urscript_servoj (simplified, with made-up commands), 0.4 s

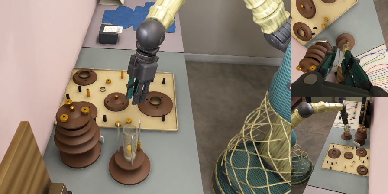R joints 139 24 34 90 -48 -57 -153, 852 -180 1116, 21 4 -98, -15 99 1, 24. Torso joints 601. Base. Camera 1189 421 1765, -38 -62 -69, -87 49 5
servoj([2.4268, 0.4248, 0.5923, 1.5670, -0.8298, -1.0004, -2.6699])
rq_move(201)
set_torso([0.601])
set_base([0.000, 0.000, 0.0000])

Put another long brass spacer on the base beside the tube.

servoj([2.4342, 0.4978, 0.4859, 1.5528, -0.8723, -0.9797, -2.5681])
rq_move(192)
set_base([0.000, 0.000, 0.0001])
